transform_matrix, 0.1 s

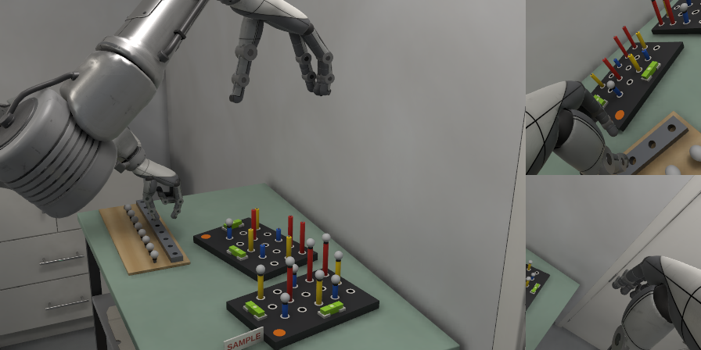R 538 -427 564, 0 0 -100, 100 0 0, 104, tips 9 -10 133, 25 112 135, 7 113 135, -11 113 131. L 549 249 95, 1 0 -100, -99 15 -1, 14, tips 15 -29 134, 16 -72 135, 7 -47 79, -11 -43 71. Base. Camera 148 -1282 792, 37 86 -36, 92 -40 0
right matrix: -0.001 1.000 -0.002 0.538 1.000 0.001 0.002 -0.427 0.002 -0.002 -1.000 0.564; gripper: 0.104; thumb: 0.009 -0.010 0.133; index: 0.025 0.112 0.135; middle: 0.007 0.113 0.135; ring: -0.011 0.113 0.131
left matrix: -0.145 -0.989 0.013 0.549 -0.989 0.145 0.001 0.249 -0.002 -0.012 -1.000 0.095; gripper: 0.014; thumb: 0.015 -0.029 0.134; index: 0.016 -0.072 0.135; middle: 0.007 -0.047 0.079; ring: -0.011 -0.043 0.071
base: 0.000 0.000 0.000

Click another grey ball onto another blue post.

right matrix: -0.001 1.000 -0.002 0.538 1.000 0.001 0.001 -0.427 0.001 -0.002 -1.000 0.564
left matrix: -0.154 -0.988 0.003 0.511 -0.988 0.154 -0.002 0.260 0.001 -0.004 -1.000 0.077; index: 0.017 -0.071 0.135; middle: 0.007 -0.047 0.080; ring: -0.011 -0.044 0.070
